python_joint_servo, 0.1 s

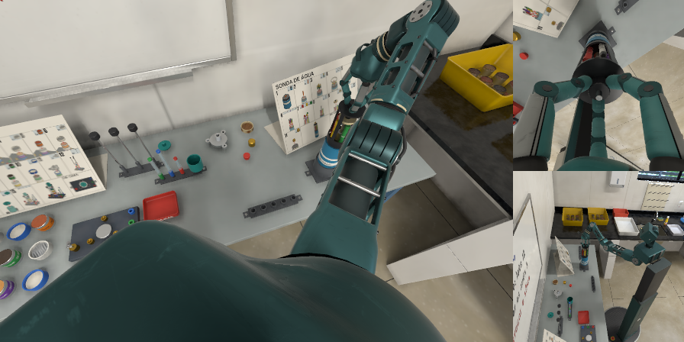R joints -12 72 54 39 -106 126, 646 183 1165, 0 -1 -100, -12 -99 1, 23, tips 0 -19 152, 18 10 152, -18 10 152. Torso joints 712. Base. Head 43 57. Camera 82 47 1593, 40 37 -84, 68 -74 0
arm.servo_j([-0.203, 1.254, 0.934, 0.680, -1.857, 2.203])
arm.gripper.move(0.023)
arm.move_thumb(0.000, -0.019, 0.152)
arm.move_index(0.018, 0.010, 0.152)
arm.move_middle(-0.018, 0.010, 0.152)
torso.move(0.712)
base.move(0.000, 0.000, 0.000)
head.move(0.743, 0.999)

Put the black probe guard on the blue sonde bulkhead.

arm.servo_j([-0.204, 1.238, 0.939, 0.677, -1.848, 2.196])
arm.gripper.move(0.008)
arm.move_thumb(0.000, -0.003, 0.144)
arm.move_index(-0.002, -0.001, 0.140)
arm.move_middle(0.003, -0.002, 0.140)
